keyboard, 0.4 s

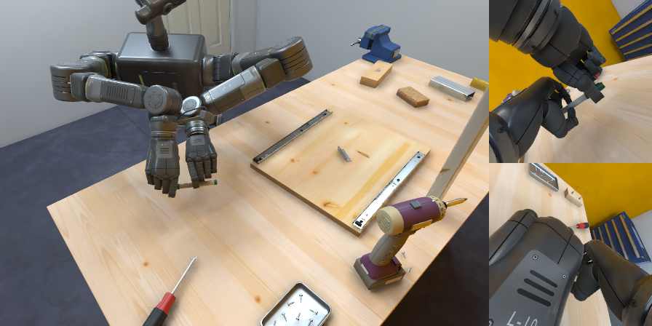R -181 599 562, -13 99 -3, 17 0 -99, 0, tips 17 36 105, 18 58 108, 6 43 67, -9 40 59, -21 39 54. L -114 597 567, 10 82 -57, -14 57 81, 1, tips 18 -34 106, 19 -56 108, 7 -45 63, -10 -43 56, -22 -41 51. Camera 674, 1 67 74, 100 -1 0

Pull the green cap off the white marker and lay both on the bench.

R> a3 s1 middle 0 0 -2 ring 0 1 -2 little 0 1 -2 L> d1 x1 thumb 3 -17 -15 index 4 14 -16 middle 0 0 1 ring 0 0 1
